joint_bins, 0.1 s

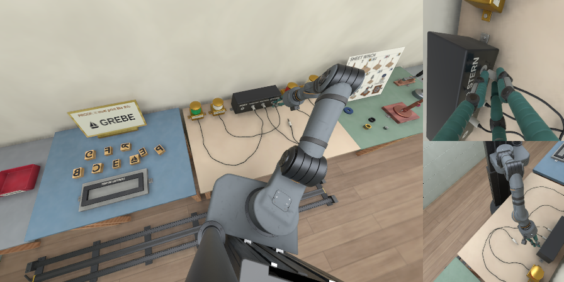R joints 23 -10 57 86 -115 -28 -55, 748 -78 63, 43 26 -87, 4 -96 -27, 19. Torso joints 803. Base. Camera 1 184 797, 45 11 -89, 24 -97 0

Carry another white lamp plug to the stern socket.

128 128 128 128 127 128 129 57 128 128 128 128
